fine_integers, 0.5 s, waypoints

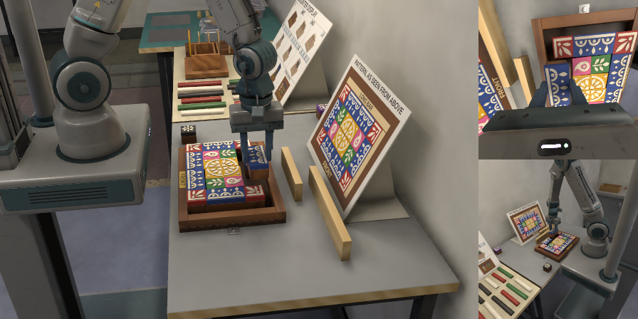R 424 -68 101, 1 0 -100, -100 0 -1, 41. Base. Camera 308 -972 640, 7 85 -52, 99 -10 -3
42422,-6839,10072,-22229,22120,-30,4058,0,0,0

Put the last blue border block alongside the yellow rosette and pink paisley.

42460,-6820,5746,-22230,22123,-29,3067,5,1,2
